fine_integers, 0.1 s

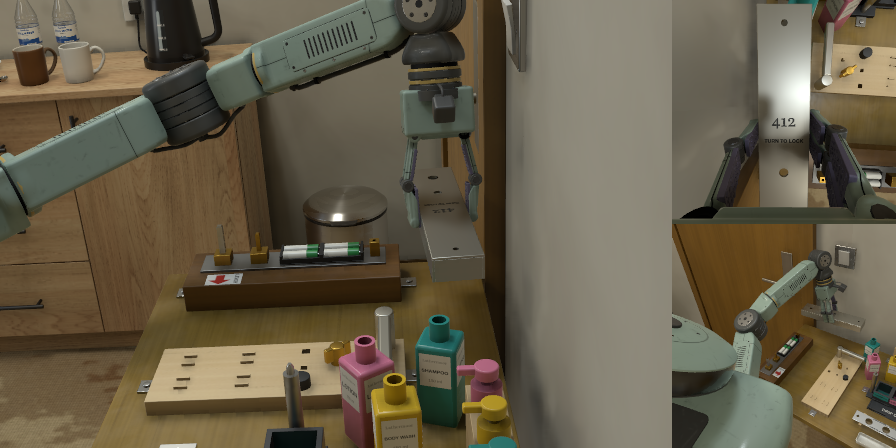R 845 -105 163, -4 -24 -97, -98 18 0, 57. Base. Camera 550 -1076 610, 15 90 -41, 98 -20 -8
84496,-10521,16307,18844,-22611,2348,5725,0,0,0

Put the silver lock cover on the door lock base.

82056,-8091,17807,21308,-20535,2653,4514,3,2,1
